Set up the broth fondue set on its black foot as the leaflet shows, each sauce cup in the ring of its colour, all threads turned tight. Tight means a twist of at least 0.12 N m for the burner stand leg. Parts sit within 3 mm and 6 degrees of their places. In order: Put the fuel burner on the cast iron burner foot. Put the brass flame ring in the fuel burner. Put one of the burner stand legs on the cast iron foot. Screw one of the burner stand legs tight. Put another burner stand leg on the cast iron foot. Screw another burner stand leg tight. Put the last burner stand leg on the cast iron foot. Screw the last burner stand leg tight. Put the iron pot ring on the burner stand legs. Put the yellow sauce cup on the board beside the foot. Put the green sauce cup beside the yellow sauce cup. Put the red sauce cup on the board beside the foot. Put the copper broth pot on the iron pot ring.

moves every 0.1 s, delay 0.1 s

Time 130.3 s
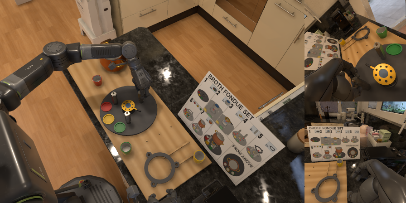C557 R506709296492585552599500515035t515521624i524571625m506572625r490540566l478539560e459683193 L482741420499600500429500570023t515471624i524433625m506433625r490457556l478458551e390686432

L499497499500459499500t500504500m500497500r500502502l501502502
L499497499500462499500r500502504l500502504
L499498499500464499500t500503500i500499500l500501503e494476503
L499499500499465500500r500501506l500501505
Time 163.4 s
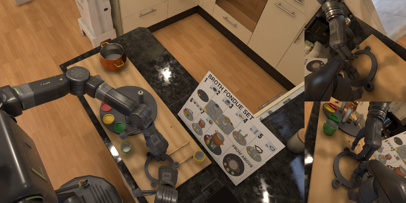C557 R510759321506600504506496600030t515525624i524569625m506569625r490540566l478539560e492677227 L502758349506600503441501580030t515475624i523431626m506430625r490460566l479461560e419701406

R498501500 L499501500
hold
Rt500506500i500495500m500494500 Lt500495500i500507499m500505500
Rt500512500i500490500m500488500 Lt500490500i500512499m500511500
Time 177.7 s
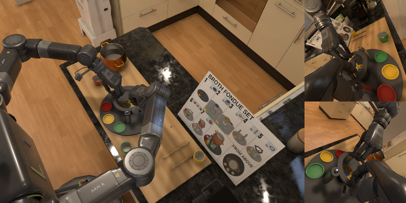C557 R480736401498600504427496568016t515531625i523560625m507564626r490543556l478541551e488681309 L451737416505600499411505546036t516479624i524427626m507429625r490457556l478458551e352687438

R499499498t500494500i500506501m500506500r500499501l500499501 Lt500505500i500495500m500494500r500501501l500501501
Ri500506501m500504500r500500503l501498503 Lr500501502
Rr500498505l500498505 Lr500502506l501502505
Ri500503500r500499503 Lr500501504l501501504
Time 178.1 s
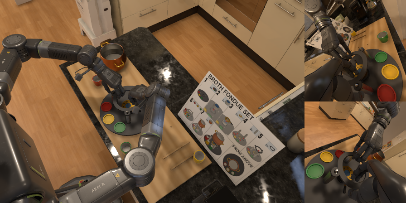C557 R480736401498600504427496568027t515526625i523566625m507569626r490542559l478539554e488681309 L452737416505600499411505546045t516483624i524423626m507423625r490458558l478460553e352687438

Rr500497504l500500502 Lt499501500r500503504l501502504
Rr500498504l501501503 Lr500502503l501501503
Lr500501503
Lr500500502l500500502
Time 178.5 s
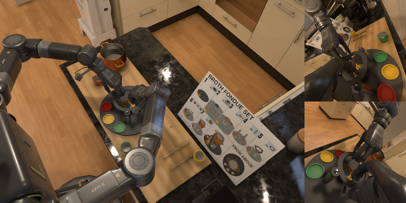C557 R480736401498600504427496568028t515525625i523568625m507569626r490539564l479540558e488681309 L452737416505600499411505546046t515484624i524422626m507423625r490461563l479461557e352687438

Rr500501501l500500502 Lr500500502
Rr500501501 Lr500500502l500500501
Rr500501501 Lr500499501l500500501
Rl500499501 Lr500499501
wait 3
R500499498
R500498497 L500499497
R500498496
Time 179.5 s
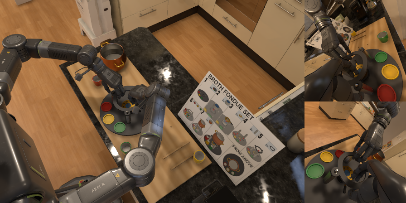C557 R480736401498600504427496568028t515525625i523568625m507569626r490540566l478539560e488681309 L451737416505600499411505546046t515484624i524422626m507423625r490460566l478461559e352687438

hold
R500499498
hold
hold
R505490494499504501500e503491495 L500494498
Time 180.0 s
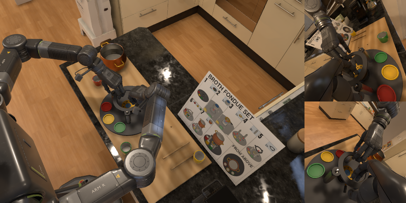C557 R480736401498600504427496568028t515525625i523568625m507569626r490540566l478539560e488681309 L452737416505600499411505546046t515484624i524422626m507423625r490460566l478461559e352687438

R513482487499509501500e510486486 L500489498
R526480477498518503500e516483471 L500484498e500493501
R536485468497527505500e520483460 L499482498e499491501
R543485464497531505500 L500477498e502492500
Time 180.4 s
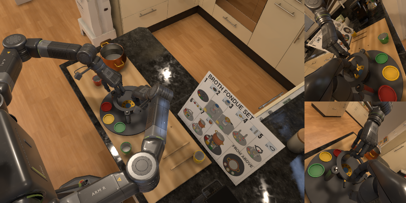C557 R487730395496600502441496580028t515525625i523568625m507569626r490540566l478539560e494674297 L452732416505600499411505546046t515484624i524422626m507423625r490460566l478461559e352685439

R543489462496532506500 L500478498e502496500
R543487463497532506500 L500477499e501492501
R542488463498532506500 L499480500e501493501
R541488463499532507500 L498484499
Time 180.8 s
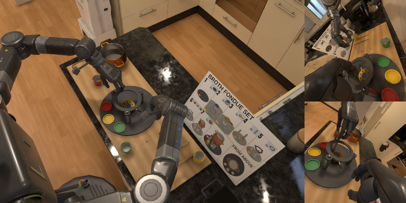C557 R505726380488599501482497598028t515525625i523568625m507569626r490540566l478539560e499667279 L452724416505600499411505546046t515484624i524422626m507423625r490460566l478461559e352683439

R542486463500532507500 L499486498
R542488462501531506500 L500491498
R543488462501531506500 L500494499
R542488462502531506500e496484469
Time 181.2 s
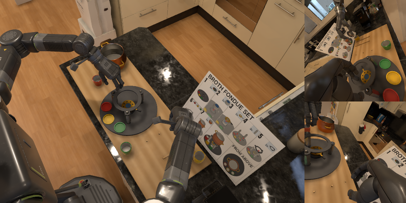C557 R522721365481598509527497596028t515525625i523568625m507569626r490540566l478539560e500661263 L452719416505600499411505546046t515484624i524422626m507423625r490460566l478461559e353681439

R542488462502532506500e494482472
R541487462503532506500e494483476
R540488463504531505500e494490476
R540488463504531505500e495495478
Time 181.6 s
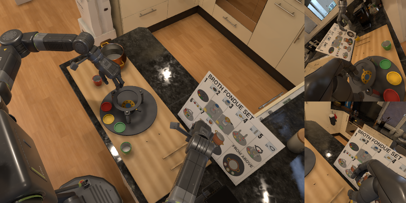C557 R540716351479595522567498574028t515525625i523568625m507569626r490540566l478539560e498655252 L452719416505600499411505546046t515484624i524422626m507423625r490460566l478461559e353681439

R540488462504532504500e496501479
R540487463505532503500e496503480 L500499499
R539488463506532503500e497503484
R539488463507532502500e497503486
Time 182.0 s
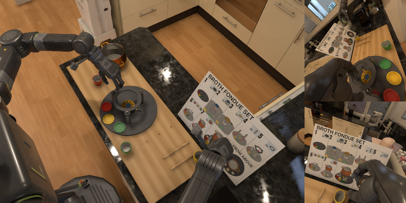C557 R557711336487592536593498538028t515525625i523568625m507569626r490540566l478539560e496656244 L452719416505600499411505546046t515484624i524422626m507423625r490460566l478461559e353681439

R539488463506532502500e498503491
R539488463506532501500
R538487464507531500500
R538487464507532499500
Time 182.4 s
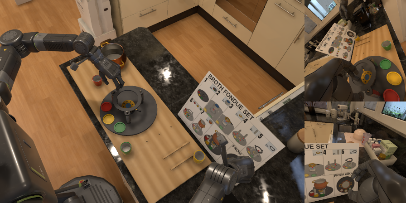C557 R574707321504588547600499494028t515525625i523568625m507569626r490540566l478539560e495656241 L452719416505600499411505546046t515484624i524422626m507423625r490460566l478461559e353681439

R538488465506532498500e503503507
R538490466506531497500e505505512
R535493468506529497500e505502516
R524502478504520498500e504503514
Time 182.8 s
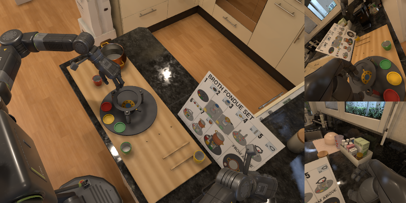C557 R591703307527583548588500452028t515525625i523568625m507569626r490540566l478539560e497657245 L452719416505600499411505546046t515484624i524422626m507423625r490460566l478461559e353681439

R512510489501509499500
R503510496
hold
hold
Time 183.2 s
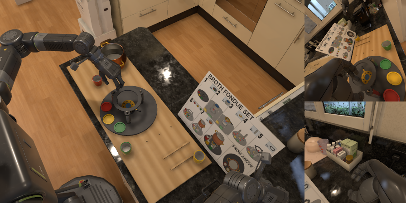C557 R597706303534582546581500441028t515525625i523568625m507569626r490540566l478539560e498659247 L452719416505600499411505546046t515484624i524422626m507423625r490460566l478461559e353681439

hold
R499499500
hold
hold
L498499500
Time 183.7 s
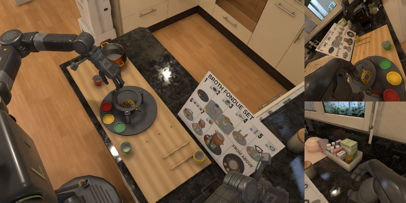C557 R597706303534582546581500441028t515525625i523568625m507569626r490540566l478539560e498659247 L452719416505600499411505546046t515484624i524422626m507423625r490460566l478461559e353681439

L498499501
hold
hold
hold
B499503500
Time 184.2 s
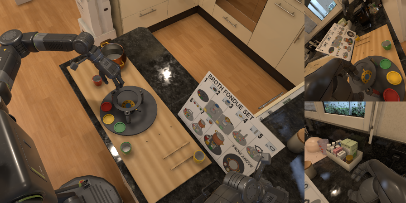C557 R597706303534582546581500441028t515525625i523568625m507569626r490540566l478539560e498659247 L452719416505600499411505546046t515484624i524422626m507423625r490460566l478461559e352681439

B497511500
B494522500
B491533500
L494500504 B488543500
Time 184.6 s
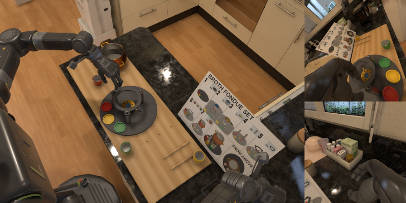C557 R593707306533582546581500441028t515525625i523568625m507569626r490540566l478539560e491659253 L448719419505600499411504546046t515484624i524422626m507423625r490460566l478461559e345681445

B486551500
B485556500
B485559500
B485558500
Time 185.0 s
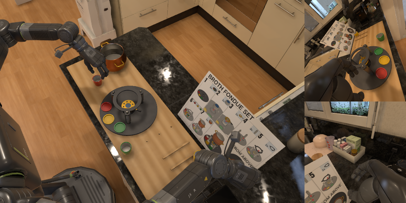C557 R573705323534582546581499441028t515525625i523568625m507569626r490540566l478539560e472659269 L428719436505600499411505546046t515484624i524422626m507423625r490460566l478461559e327681461

B485555500
B486550500
B488544500
B491536500
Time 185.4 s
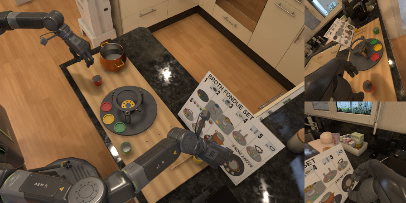C557 R555705340534582546581499441028t515525625i523568625m507569626r490540566l478539560e454659285 L410719453505600498411505546046t515484624i524422626m507423625r490460566l478461559e309681477

B493525500
B496514500
hold
hold
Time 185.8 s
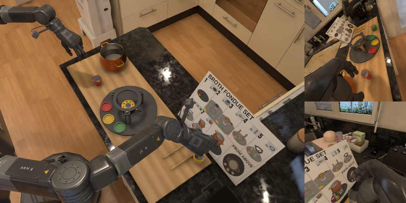C557 R547705347534582546581499441028t515525625i523568625m507569626r490540566l478539560e449659290 L402719460505600498411506546046t515484624i524422626m507423625r490460566l478461559e304681482

hold
hold
L496499502500499500500
hold
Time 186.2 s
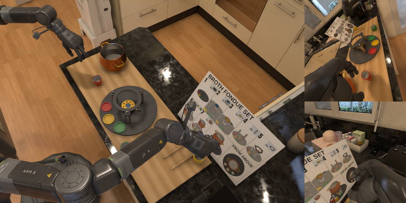C557 R549706345534582546581500441028t515525625i523568625m507569626r490540566l478539560e449659290 L403719458505600499411505546046t515484624i524422626m507423625r490460566l478461559e304681482

hold
hold
hold
hold
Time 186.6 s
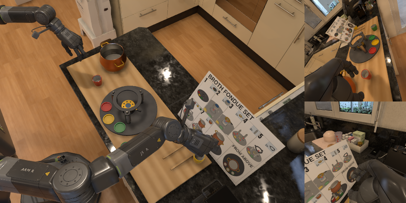C557 R548706346534582546581500441028t515525625i523568625m507569626r490540566l478539560e449659290 L403719459505600499411505545046t515484624i524422626m507423625r490460566l478461559e304681482

hold
R498509500500499500500t500496500i500505500m500504500
R499521499500497500500t500490500i500510500m500510500
R500535499500495500500t500485500i500515500m500514500
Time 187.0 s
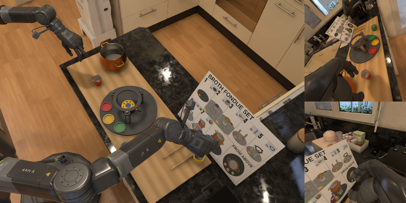C557 R548708346533582546581500442032t515523625i523571625m507571626r490540566l478539560e449661289 L403719459505600499411505545046t515484624i524422626m507423625r490460566l478461559e304681482

R500543499500494500500t501485500i500515500m500515500
R500548499500493500500e503520502
R500549498500493500500e503521504
R500546499501494499500i500501500e503520507
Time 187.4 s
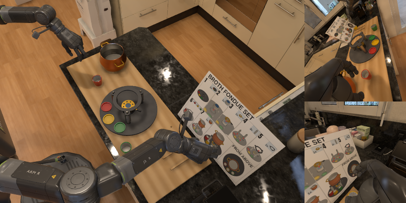C557 R548726345529583549586500449064t515508625i523587625m507587626r490540566l478539560e450669290 L403719459505600499411505545046t515484624i524422626m507423625r490460566l478461559e304681482

R499540499501495499500t500499500e503521506
R499529500500496500500
R499516499500497500500
R499507500
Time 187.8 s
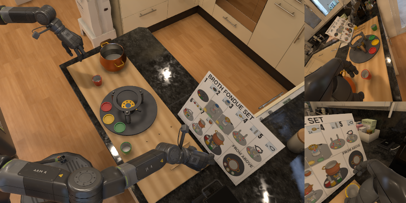C557 R549742345525582551590500455066t515506625i523587625m507588626r490540566l478539560e451676292 L403719459505600499411505545046t515484624i524422626m507423625r490460566l478461559e304682482

hold
hold
hold
hold
hold
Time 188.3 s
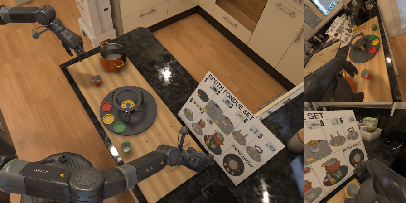C557 R549743345525582551590500456066t515506625i523587625m507588626r490540566l478539560e451677292 L403719459505600499411505545046t515484624i524422626m507423625r490460566l478461559e304682482

R498498501
hold
hold
R499498500
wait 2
R499506500
